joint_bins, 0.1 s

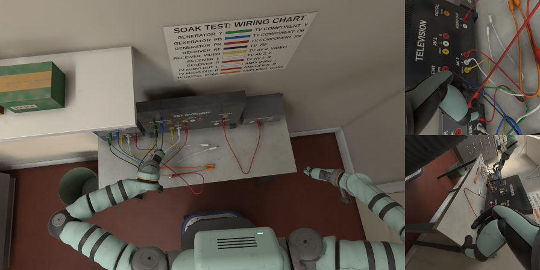R joints 67 126 -95 129 165 -25 -116, 344 -405 124, 39 -12 -91, 29 96 0, 8, tips 15 24 90, 15 54 92, 5 36 62. L joints 60 77 -64 134 55 -79 56, 471 240 112, 28 41 -87, -77 64 5, 2, tips 14 -28 90, 15 -48 92, 6 -38 53. Torso joints 200. Base. Camera 226 63 1218, 28 -3 -96, -11 -99 0

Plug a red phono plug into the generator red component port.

128 128 128 128 128 128 128 26 128 128 128 128 128 128 128 128 128 131 137 127 122 139 146 97 0 128 128 128 128 128 128 128 128 128 128 128 128 128
